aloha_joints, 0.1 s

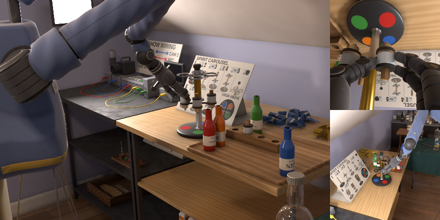R joints 120 -3 -112 116 -65 -23 105, 690 231 164, 63 17 -76, -25 97 1, 33, tips 0 -28 176, 15 27 178, -15 28 178. Torso joints 581. Base. Camera 169 -1652 663, 22 94 -27, 97 -24 -6
[2.092, -0.047, -1.962, 2.029, -1.135, -0.398, 1.825, 0.22, 0.000, -0.028, 0.176, 0.015, 0.027, 0.178, -0.015, 0.028, 0.178, 0.581, 0.000, 0.000, 0.000]

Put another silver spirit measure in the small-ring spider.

[2.092, -0.046, -1.962, 2.029, -1.135, -0.399, 1.824, 0.24, 0.000, -0.030, 0.176, 0.015, 0.029, 0.178, -0.015, 0.030, 0.178, 0.581, 0.000, 0.000, 0.000]
